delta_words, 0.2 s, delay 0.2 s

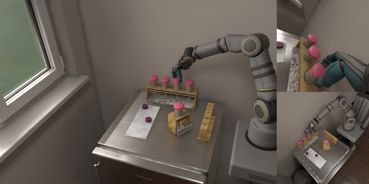R 156 746 1232, 0 100 0, -37 0 93, 43, tips 13 11 105, 18 67 105, 3 67 105. Base. Camera 906, -5 55 83, 100 8 0

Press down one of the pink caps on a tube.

R up 2 tipaway 0 close 16t502522495i500484497m501490498 B500500500
